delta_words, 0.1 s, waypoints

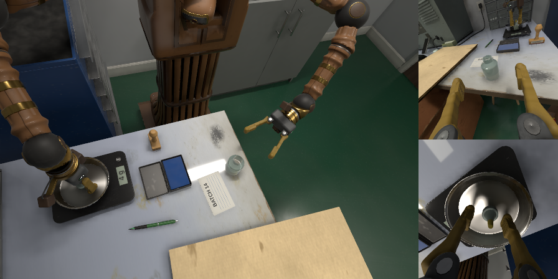R -266 676 196, 0 100 0, -90 0 45, 54. L 258 648 344, -74 24 -63, -65 0 76, 100. Camera 733, 12 88 46, 99 -14 0

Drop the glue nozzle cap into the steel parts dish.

R up 60 tipaway 0 L up 1 tipaway 0
